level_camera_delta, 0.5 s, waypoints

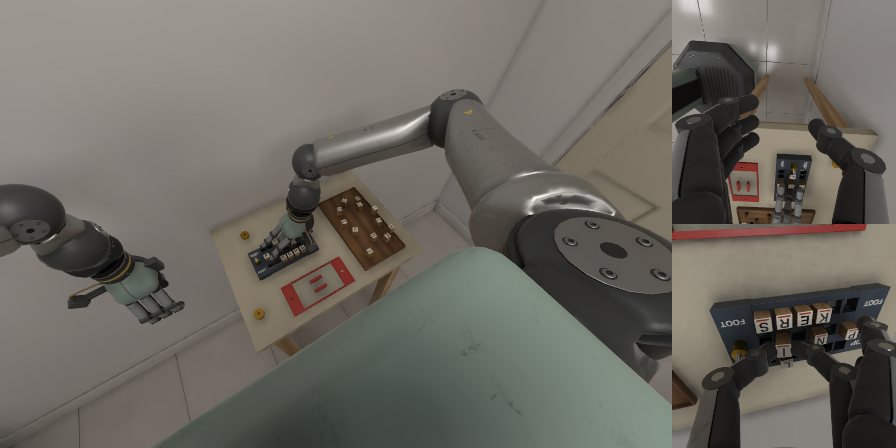R -129 653 379, -25 97 2, -82 -20 -53, 10, tips 0 -15 144, 23 79 145, 0 13 146, -23 86 142. L -387 556 179, 0 100 0, -52 0 86, 52, tips 0 35 145, 23 -34 147, 0 -34 147, -23 -34 147. Base. Head -31 56. Camera 1505, 0 83 56, 100 0 0

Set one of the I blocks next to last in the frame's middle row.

R496502500496500481490t500512495i500500500m500482492r500503498 L500499500500500500499t500499500i500500500m500500500r500500500 B500499500
